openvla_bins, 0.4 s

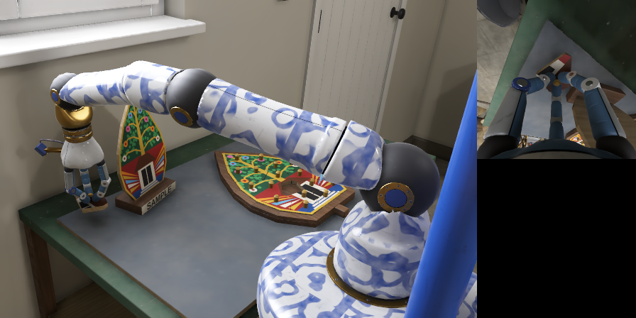R -338 83 1066, 0 87 50, 58 -41 71, 7, tips 0 -11 146, 10 6 147, -10 6 147. Base. Camera 653, 6 -89 -45

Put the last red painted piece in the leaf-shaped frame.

134 127 120 127 122 125 0 128 128 128 128 128 128 128 128 128 128 128 128
